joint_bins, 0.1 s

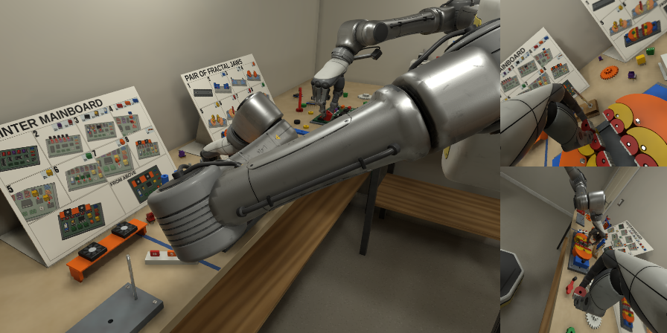R joints 35 88 -40 138 95 -49 -15, 464 -270 183, 0 0 -100, 34 94 0, 8, tips 16 32 134, 17 65 136, 7 49 68, -11 46 61. L joints 51 42 -72 121 22 -85 86, 590 83 78, 2 0 -100, -100 4 -2, 11, tips 15 -31 134, 17 -67 136, 7 -48 69, -11 -47 61. Torso joints 735. Base. Camera 107 740 533, 47 -76 -45, -85 -52 0

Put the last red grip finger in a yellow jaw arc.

128 128 128 128 128 128 128 0 128 128 128 128 128 128 128 128 128 128 128 128 128 128 128 128 128 128 128 0 130 131 129 127 125 129 128 128 128 128 128 128 128 128 128 128
